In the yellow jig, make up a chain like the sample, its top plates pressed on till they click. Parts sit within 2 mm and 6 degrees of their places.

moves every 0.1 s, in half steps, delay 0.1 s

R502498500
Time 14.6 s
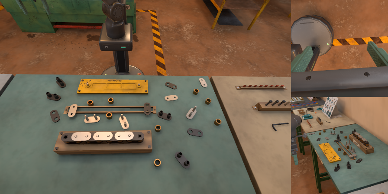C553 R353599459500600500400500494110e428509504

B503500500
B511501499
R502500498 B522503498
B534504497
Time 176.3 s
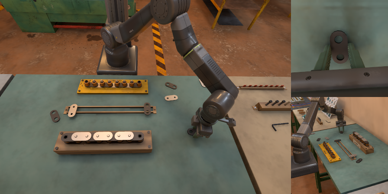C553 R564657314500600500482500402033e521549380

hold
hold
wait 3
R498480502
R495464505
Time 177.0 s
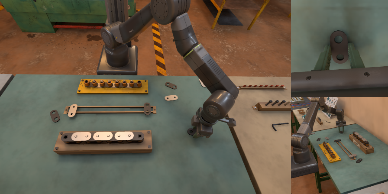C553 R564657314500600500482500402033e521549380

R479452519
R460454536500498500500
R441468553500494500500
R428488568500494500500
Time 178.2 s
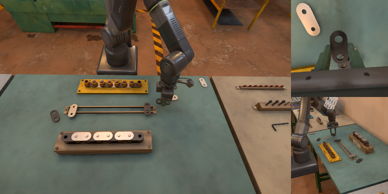C553 R525644349500600500493500400033e495519404

R424470569502494500500
R424470569502492500500
R424476571500492500500
R424484571500494502500
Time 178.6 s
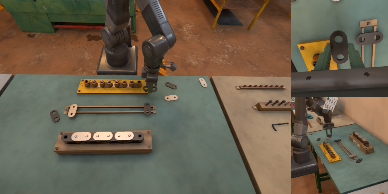C553 R509638364501600500499500400033e481511417

R426492567500494502500
R434498558502494500500
R453510541
R474518522
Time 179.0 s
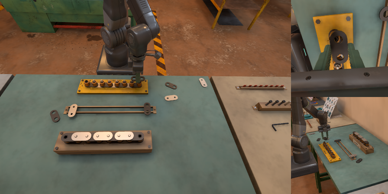C553 R494637378501600500503500400033e469507430

R491514509
hold
hold
R500500500
R500502500
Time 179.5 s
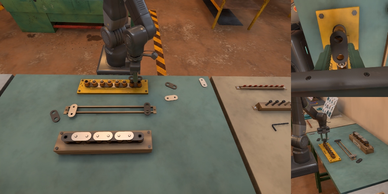C553 R492639380500600500503500400033e468507431

R498508500
R496516499
R498520500
R500518500
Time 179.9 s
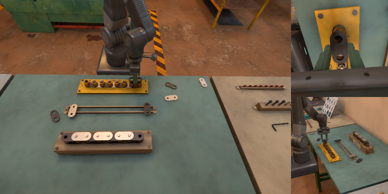C553 R492642380500600500503500400033e470507429

R500516500
R498514500
hold
hold
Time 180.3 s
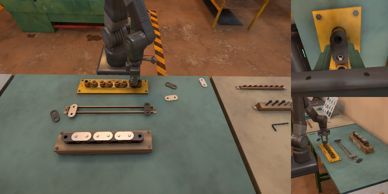C553 R492645380500600500503500400033e473508425

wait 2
R500504500
R500508500
R500512500
R500514500
R500516500
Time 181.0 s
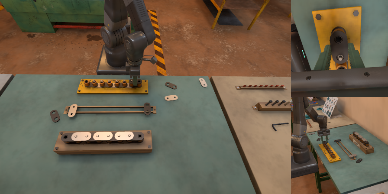C553 R492645380500600500503500400033e474508425

R500518500500500500500
hold
hold
hold
R498506502
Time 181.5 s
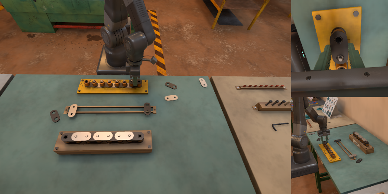C553 R492646380500600500503500400033e474508424

R498500502
R498494502
R498490502
R498490502
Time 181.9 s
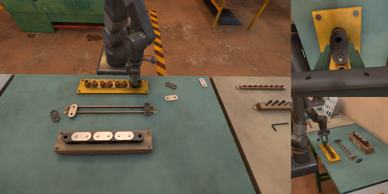C553 R492645380500600500503500400033e473508425

hold
hold
R500502500
R500506500500498500512
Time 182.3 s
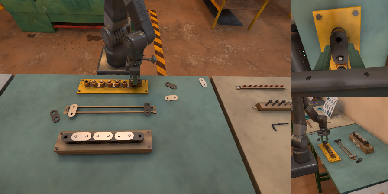C553 R492645380500600500503500400033e473508426

hold
R498500502500500500500
hold
hold
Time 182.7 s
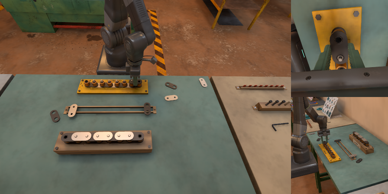C553 R492646380500600500504500400037e474508425

hold
R500498500
R500484500
R502466500500502500500
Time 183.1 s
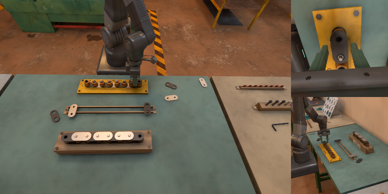C553 R492645380500600500503500400045e473508425

R520450503500506500500
R544444505500512500500
R574466508500522500500
R596492509500528500500
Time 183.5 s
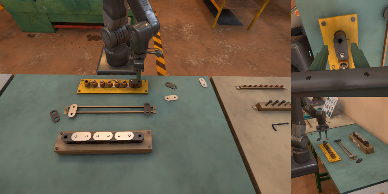C553 R498635381500600500496500400045e467507433

R608506511502530500500
R608506511502532500500
R608506511500532498500
R606508511500532498500
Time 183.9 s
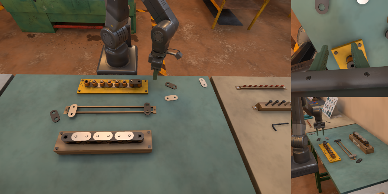C553 R521635383499600500473500404045e477508429

R600514510500528498500
R588520508500522498500
R556530505500516498500
R524534504500510498500
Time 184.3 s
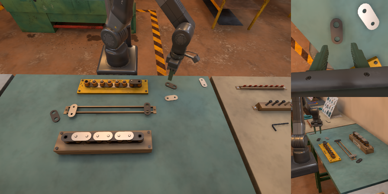C553 R542639385499600500456499410045e491512426

R504522501
hold
hold
hold
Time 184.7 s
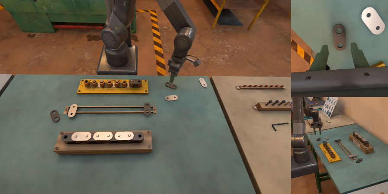C553 R543643385500600500453500412045e497514424

hold
hold
R500500500
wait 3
R498512500
R496530499
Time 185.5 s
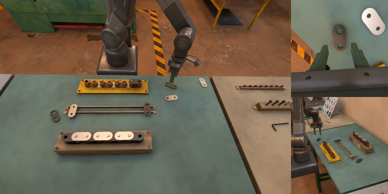C553 R543643385500600500453500412045e497514424

R496546499
R498554500
R498546500
R498530500
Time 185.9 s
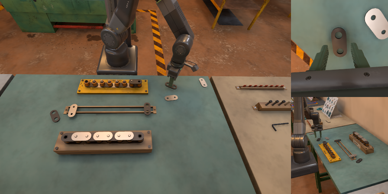C553 R543652385500600500453500412045e504518421

R498516500
R498510502
R498506502
hold
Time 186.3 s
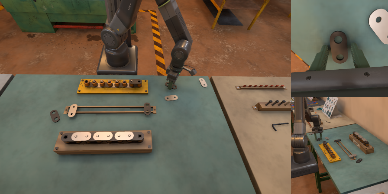C553 R543657385500600500453500412045e507520419

hold
R498498500500500500460
R498498500500500500460
R500500500500500500460
hold
R498500500500500500490
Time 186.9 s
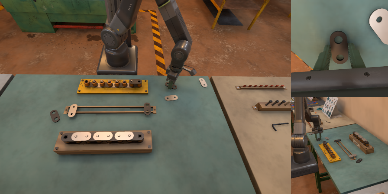C553 R543657385500600500453500412033e508520419

R498500500500500500490
R498500500500500500490
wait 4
R498484500
R496466499
R480446499500496500500
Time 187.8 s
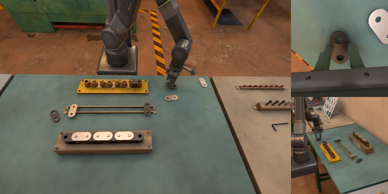C553 R543655385500600500453500412033e507519419

R458438497500492500500
R432444495500486500500
R412456494500482500500
R404464493500480500500
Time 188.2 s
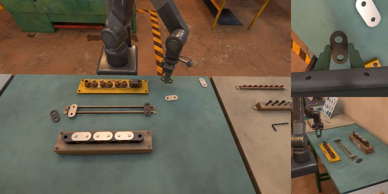C553 R533643384500600500460500408033e493513423

R400468492500480502500
R398476492500480502500
R398484492500478502500
R396492491500478502500
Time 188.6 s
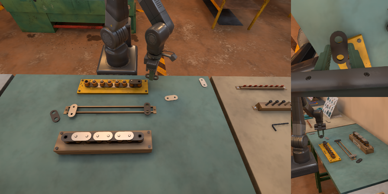C553 R511637382501600500475500403033e476508429

R396498491500478502500
R396500491500478502500
R396500491498480502500
R402500492498480502500
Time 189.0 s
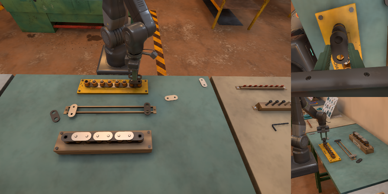C553 R489637380500600500491500400033e466507433

R412502494500482502500
R438512494500488502500
R466520495500492502500
R486514498
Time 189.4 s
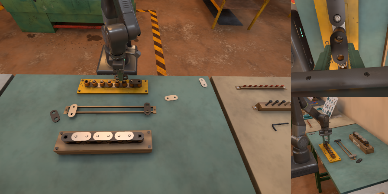C553 R473638379500600500502500400033e462506436

R496504499
hold
R500500500
hold
hold
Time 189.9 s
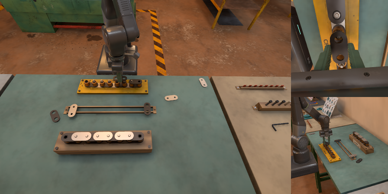C553 R472640379500600500503500400033e463506433

R500508500
R500516500
R500520500
R500518500
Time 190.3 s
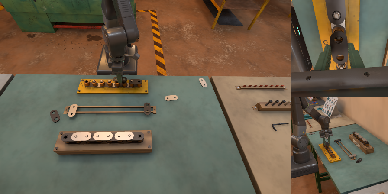C553 R472641379500600500503500400033e464507431

R500516500
R500514500
R500508500
hold
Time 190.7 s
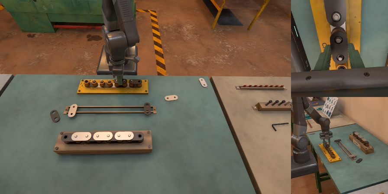C553 R472645379500600500503500400033e467507426

hold
R498506500
R498510500
R498512500
R498516500
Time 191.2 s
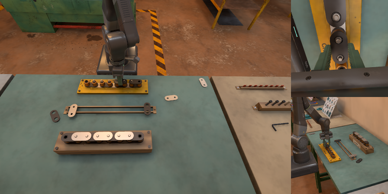C553 R472645379500600500503500400033e467507426

hold
R498518500
hold
R498514500500500500490
